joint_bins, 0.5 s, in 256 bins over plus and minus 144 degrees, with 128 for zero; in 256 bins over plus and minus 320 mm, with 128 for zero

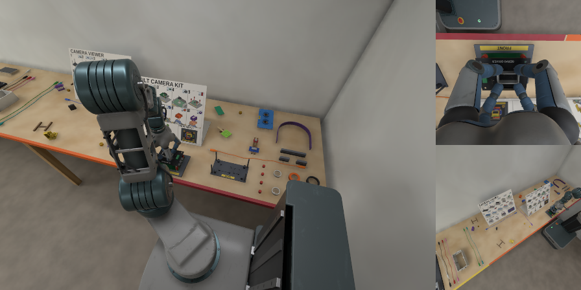R joints 30 35 10 133 0 37 -21, 320 -340 77, 1 0 -100, 71 -70 0, 40, tips 0 -29 157, 29 0 157, 0 30 157, -30 0 157. Torso joints 584. Base. Head -74 50. Camera -39 89 751, 17 -61 -77, -96 -27 0

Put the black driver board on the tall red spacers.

128 128 130 128 128 126 128 39 128 128 128 128 128 128 128 128 128 128 128 128 128 128 128 128 128 128
